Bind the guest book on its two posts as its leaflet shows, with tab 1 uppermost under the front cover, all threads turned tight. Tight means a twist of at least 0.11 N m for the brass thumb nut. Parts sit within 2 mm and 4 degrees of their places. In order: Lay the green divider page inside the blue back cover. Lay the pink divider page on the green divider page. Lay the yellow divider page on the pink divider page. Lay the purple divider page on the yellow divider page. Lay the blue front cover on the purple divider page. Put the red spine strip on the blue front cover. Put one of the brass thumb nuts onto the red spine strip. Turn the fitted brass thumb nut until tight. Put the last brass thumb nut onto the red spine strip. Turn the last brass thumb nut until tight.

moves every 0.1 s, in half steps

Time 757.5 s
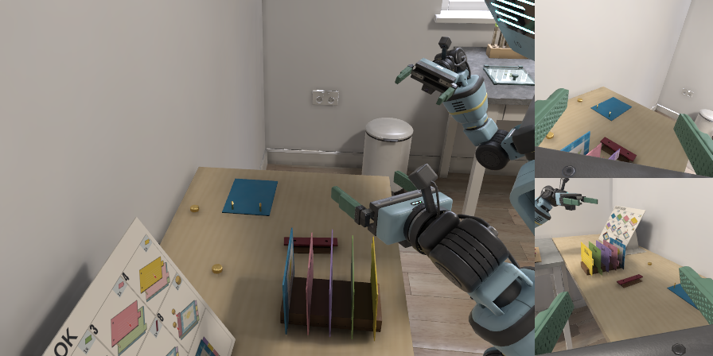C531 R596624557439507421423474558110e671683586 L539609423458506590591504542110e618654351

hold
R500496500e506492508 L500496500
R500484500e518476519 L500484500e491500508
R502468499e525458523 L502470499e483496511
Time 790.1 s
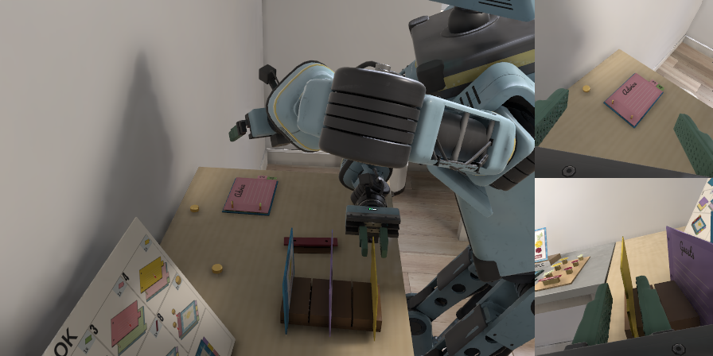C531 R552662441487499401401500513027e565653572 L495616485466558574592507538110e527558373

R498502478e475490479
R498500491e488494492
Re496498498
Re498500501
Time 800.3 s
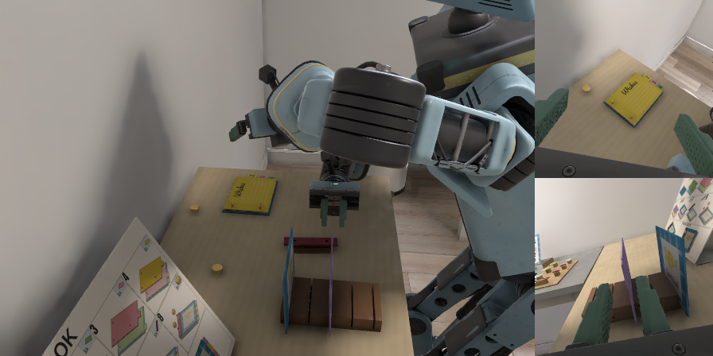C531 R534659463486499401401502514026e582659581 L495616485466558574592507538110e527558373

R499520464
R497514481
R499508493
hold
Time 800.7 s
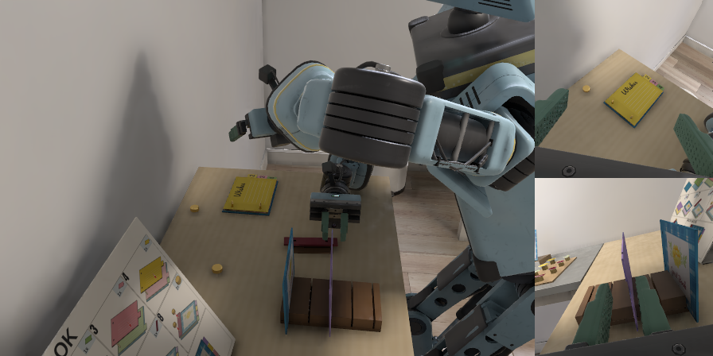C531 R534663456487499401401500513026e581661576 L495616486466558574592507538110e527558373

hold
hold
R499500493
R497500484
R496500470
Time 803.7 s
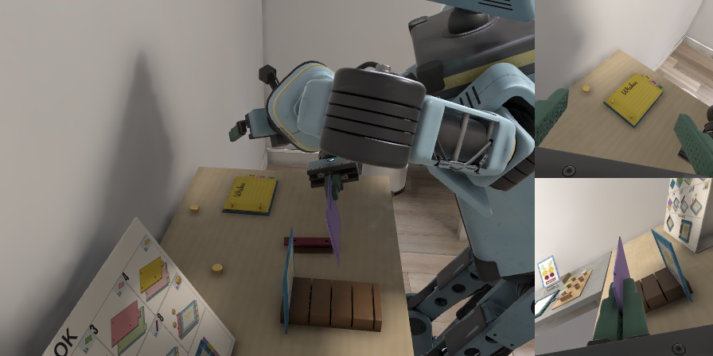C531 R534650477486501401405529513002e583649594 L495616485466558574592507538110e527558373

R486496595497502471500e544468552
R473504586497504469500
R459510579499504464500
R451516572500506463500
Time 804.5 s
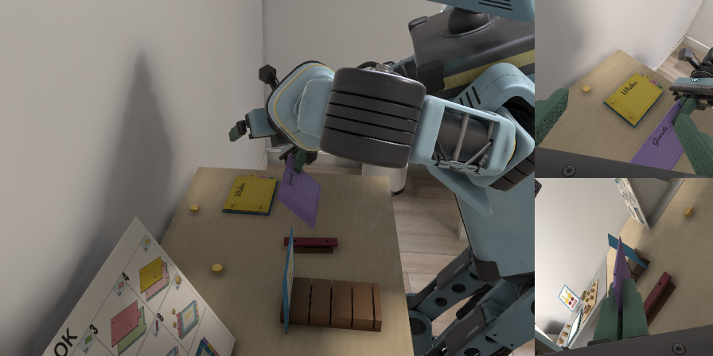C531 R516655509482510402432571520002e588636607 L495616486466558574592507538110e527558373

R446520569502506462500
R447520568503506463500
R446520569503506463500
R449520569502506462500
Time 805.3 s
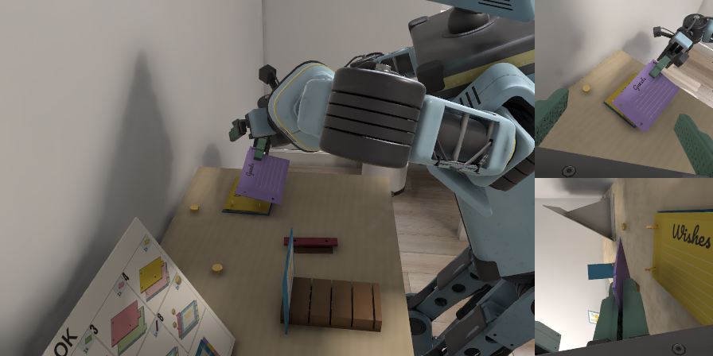C531 R493664539483524404484595527002e575628606 L495616486465558574592507538110e527558373

R453516563503506466500
R463512546502504475500
R478508529501502483500
R490506513
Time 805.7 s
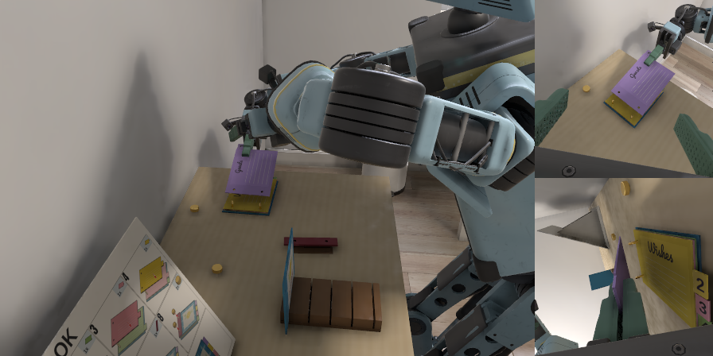C531 R485667549486529405504596529002e566626601 L495616486466558574592507538110e527558373

hold
hold
hold
R500502497
R498504491
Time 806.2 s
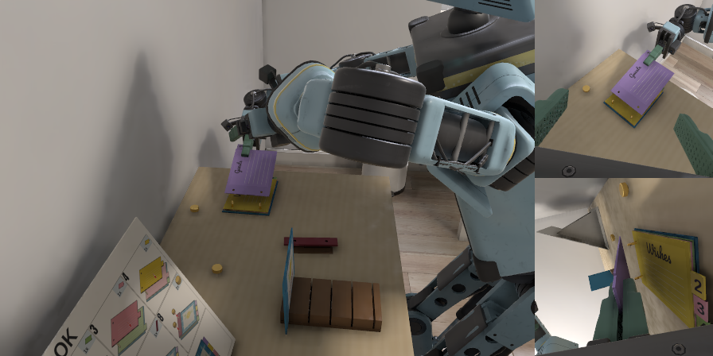C531 R484667549486530406504596529002e565626601 L495616486466558574592507538110e527558373

R499506483
R496508477499502498500
R498512476
R498514478
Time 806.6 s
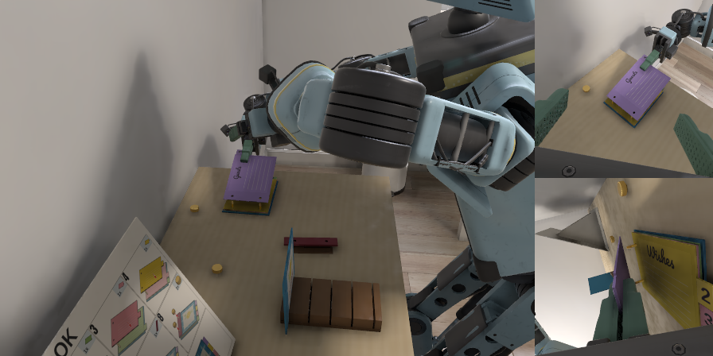C531 R484669544485529405505596529002e565628599 L495616485466558574592507538110e527558373

R498516488
R499518496
R500518500
R500516500
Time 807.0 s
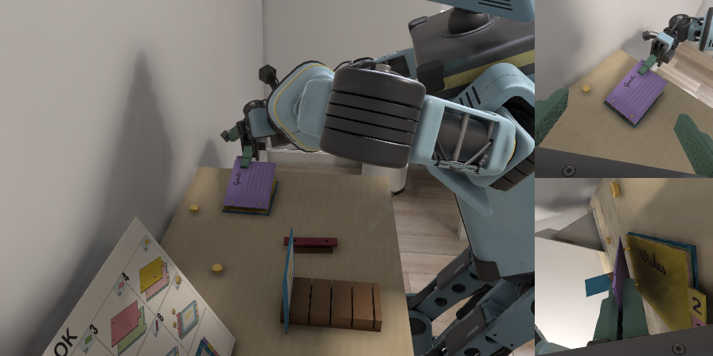C531 R484673543485529405505596529002e564629597 L495616486466558574592507538110e527558373

R500510500
R500508500
hold
hold
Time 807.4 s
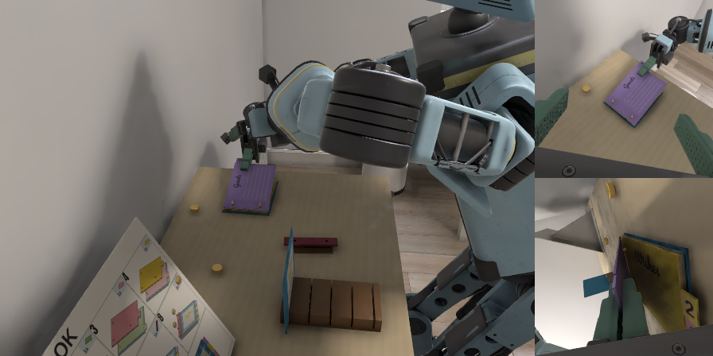C531 R484675543485529405505596529002e564630597 L495616486466558574592507538110e527558373

hold
R500498500500500500518
hold
hold
hold
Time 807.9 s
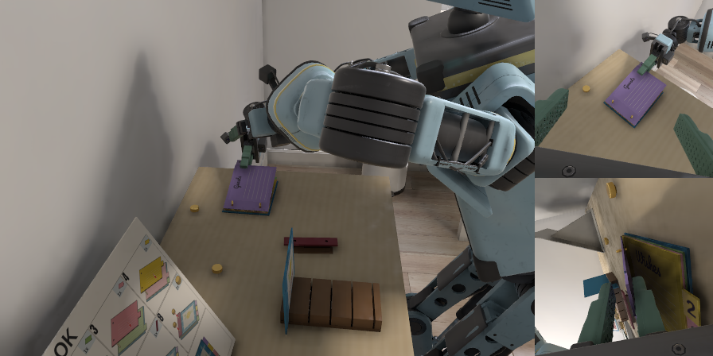C531 R484674543485529405505596529020e564630597 L495616486466558574592507538110e527558373

R500500503500500500538
R501500510
R503500519e498492504
R505500527
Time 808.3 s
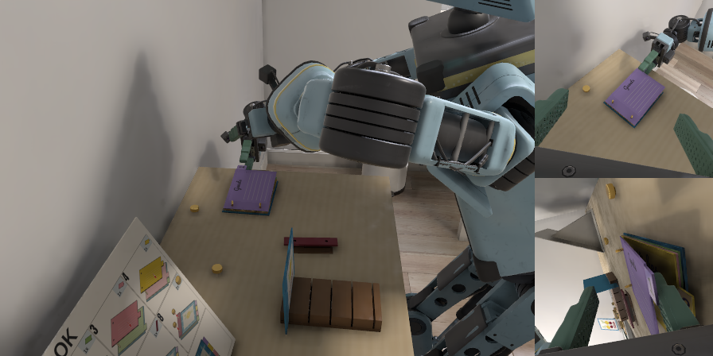C531 R484674545485529405505596529058e564629597 L495616485466558574592507538110e527558373

R507500533
R508502538
R507494533500498503500
R505482527501498507500
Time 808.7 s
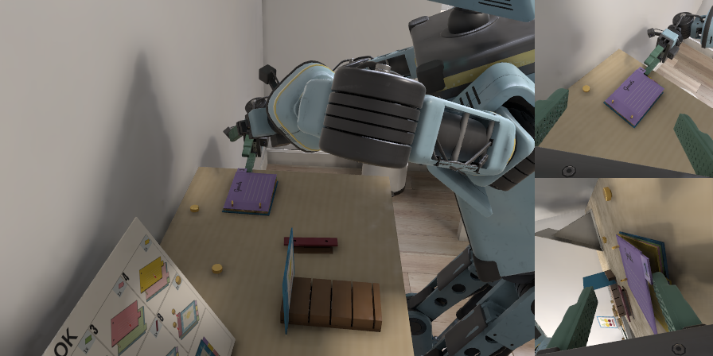C531 R485674553485529405504596529058e564628598 L495616486466558574592507538110e527558373

R503460513503496516500
R502434499505494525500
R502426480506492532468
R506436464505492535500
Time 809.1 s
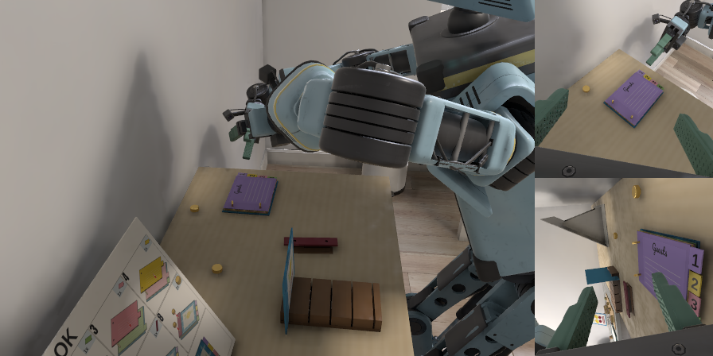C531 R486662553484529406486594531058e568624604 L495616486466558574592507538110e527558373

R513456447503492534500
R520478434501492536500
R524492423500494537500
R524500417497494537500
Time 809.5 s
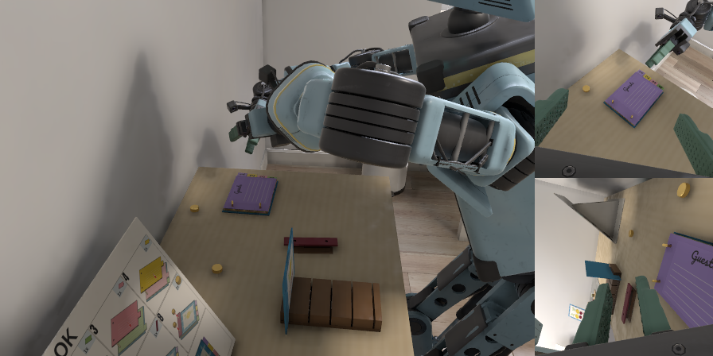C531 R490656539482526405460586531026e574625607 L495616486466558574592507538110e527558373

R524502417497494537500e513524494
R527502417498494535500
R527502417500494537500
R527504417500494537500
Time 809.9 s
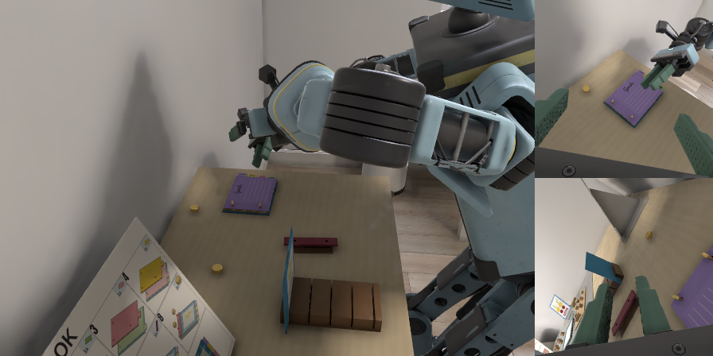C531 R496656521480519404436572527026e576631605 L495616486466558574592507538110e527558373

R527502417498494538500
R527502417497494537500
R527502417498494535500
R527502417498494535500
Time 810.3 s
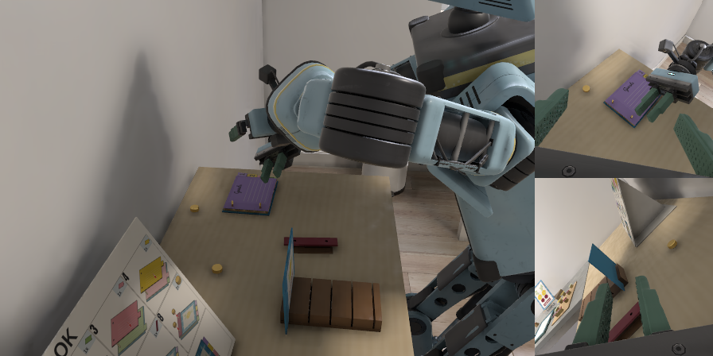C531 R502656503480511403418552523026e576640599 L495616486466558574592507538110e527558373

R529502416500494537500
R529502416500494537500
R527502417498494535500
R528504419498494535500
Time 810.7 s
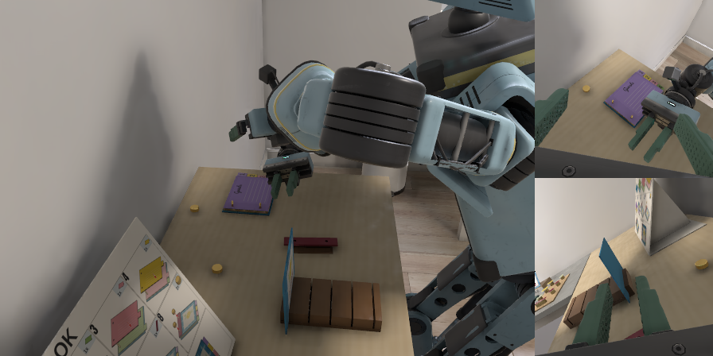C531 R508657485483505402406528518026e576648590 L495616486466558574592507538110e527558373

R527504417500494537500
R526504418500494534500e489528452
R521512425499496527500
R510522434500498516500
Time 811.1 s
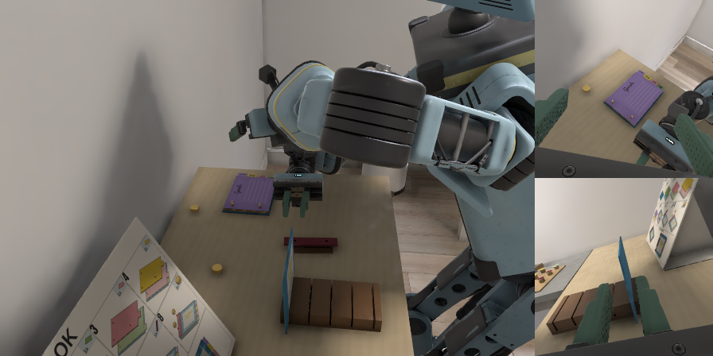C531 R514658467486500401401504514026e574655579 L495616485466558574592507538110e527558373

R500524448501498507500
R497520466
R497512481
R499506493
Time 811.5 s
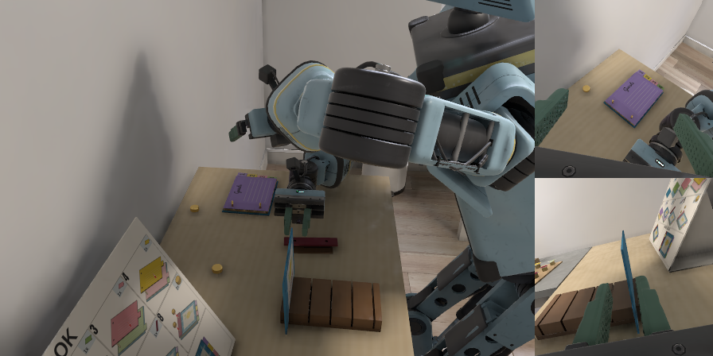C531 R514662459487499401401500513026e573658571 L495616485466558574592507538110e527558373

hold
hold
hold
R499500493
R497500484
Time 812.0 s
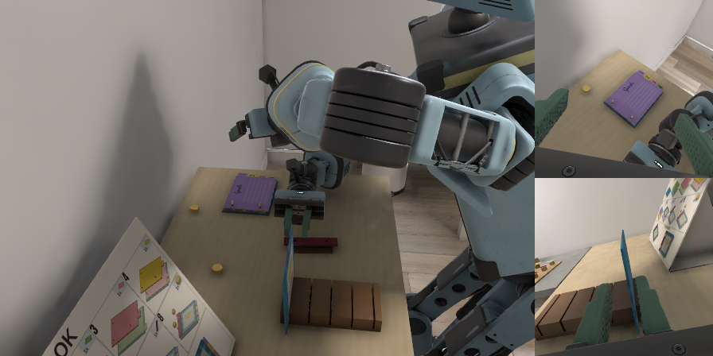C531 R514662458487499401401500513026e572659571 L495616486466558574592507538110e527558373

R494500468
R494498455
R493500448
R493500451501502502500
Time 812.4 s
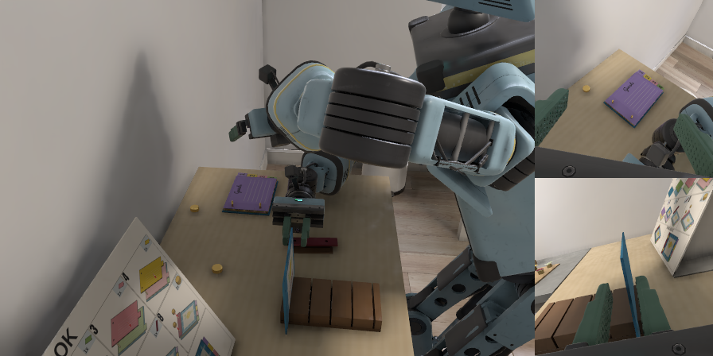C531 R513662450487499401401500513026e569659564 L495616485466558574592507538110e527558373

R493500464
R496500477
hold
R500500497
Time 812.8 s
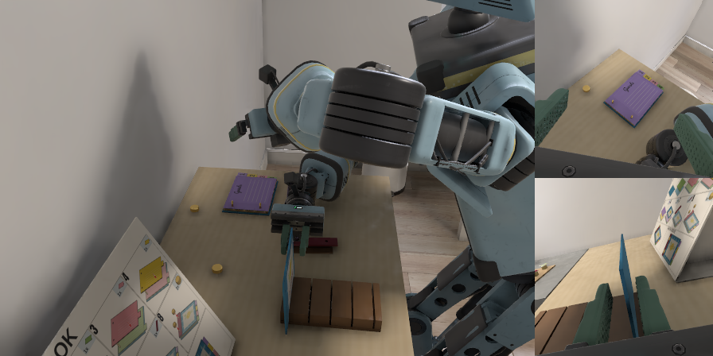C531 R512662444486500401401500514026e567659560 L495616485466558574592507538110e527558373

hold
R500500500500500500474
hold
hold
hold
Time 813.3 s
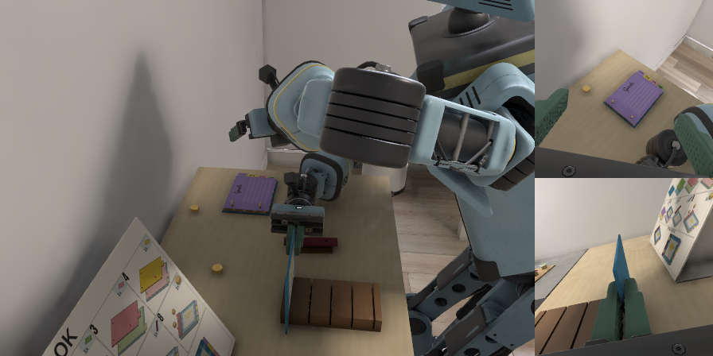C531 R512662444486500401401500514003e567659560 L495616486466558574592507538110e527558373

hold
hold
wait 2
R500492500
R500480503
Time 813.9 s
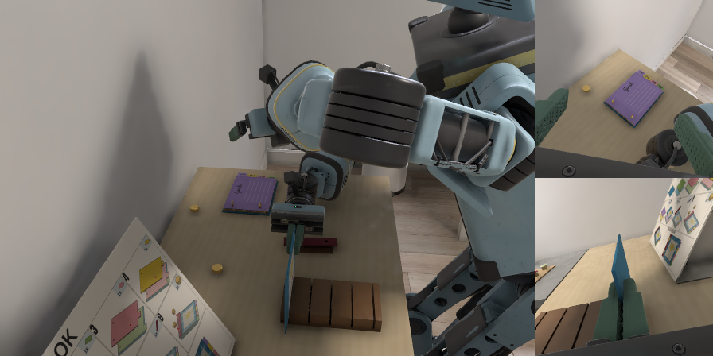C531 R512661444486500401401500514003e567659560 L495616485466558574592507538110e527558373

R501466507499500498500
R501460517499500496500
R505462546498500491500
R508470574497498484500
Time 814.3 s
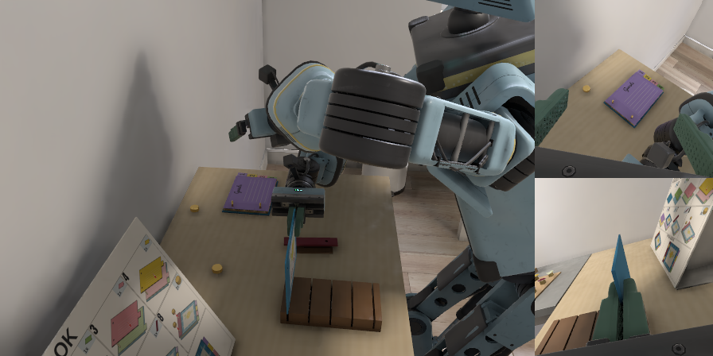C531 R513653451486500401401505514003e564654567 L495616485466558574592507538110e527558373

R509478597495498478500
R511482606495500475500e537478584
R510486609497500474500
R508486606497500474500
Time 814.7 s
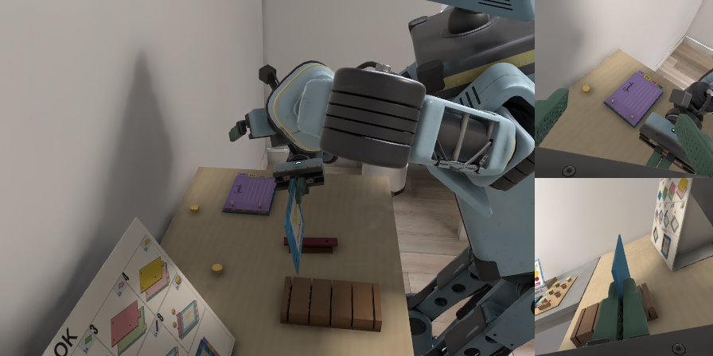C531 R514650471486500401403521514003e571649585 L495616486466558574592507538110e527558373

R500492602495502473500
R493498595496502470500
R484504584499502467500
R476510577500504466500
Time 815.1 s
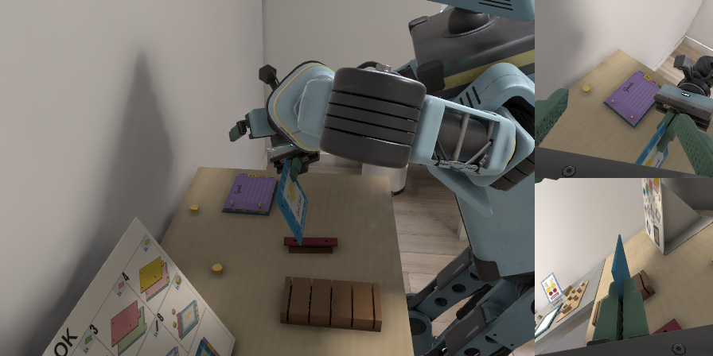C531 R512650494485503401412546515003e579644597 L495616486466558574592507538110e527558373

R471516571500506463500
R468520568502506462500
R466520568502506462500
R467520567502506462500
